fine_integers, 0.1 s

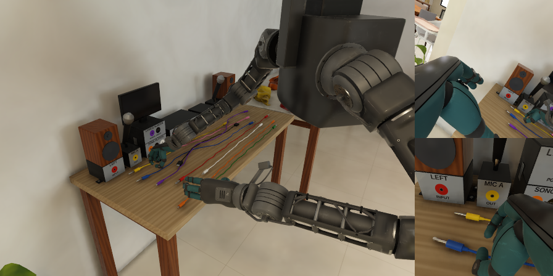R 524 -328 39, 38 28 -88, 59 -81 -1, 8, tips 18 30 107, 18 64 108, 6 43 74, -10 40 66. L 348 100 247, 9 -89 -44, -99 -2 -15, 96, tips 15 12 123, 21 -106 124, 4 -106 125, -13 -107 122. Base. Camera 447 744 726, -14 -88 -46, -99 16 -1
52382,-32848,3881,-27678,-8923,-6831,820,1764,3045,10690,1761,6385,10773,616,4346,7409,-1013,4012,6624,34799,10000,24700,15175,-16374,11039,9600,1507,1198,12309,2110,-10567,12423,398,-10621,12529,-1253,-10690,12154,0,0,0

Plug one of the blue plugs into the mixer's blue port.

53063,-32401,2982,-27678,-8923,-6832,1090,1764,2845,10590,1761,6585,10773,610,4349,7421,-1014,4012,6634,34799,9989,24681,15174,-16371,11029,9600,1504,1197,12309,2111,-10564,12424,396,-10617,12530,-1255,-10689,12154,2,0,0
